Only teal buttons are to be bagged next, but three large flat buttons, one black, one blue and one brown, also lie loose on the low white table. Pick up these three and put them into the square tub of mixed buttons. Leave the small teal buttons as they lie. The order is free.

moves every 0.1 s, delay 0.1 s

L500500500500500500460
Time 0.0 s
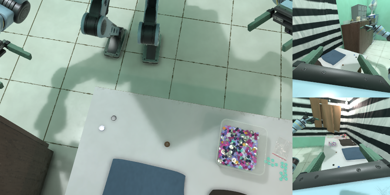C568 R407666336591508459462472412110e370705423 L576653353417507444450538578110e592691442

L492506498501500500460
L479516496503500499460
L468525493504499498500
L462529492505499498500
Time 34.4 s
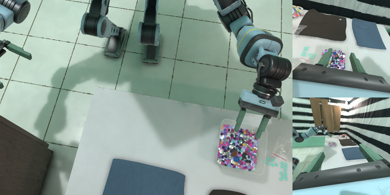C568 R407666336591508459462472412110e370705423 L576707300476560424405500531056e577705412

hold
hold
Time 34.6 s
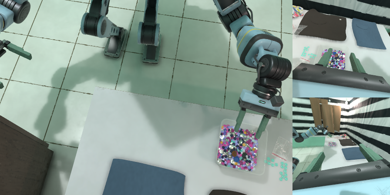C568 R407666336591508459462472412110e370705423 L576707300476560424405500531056e577705412

hold
hold
hold
hold
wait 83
done
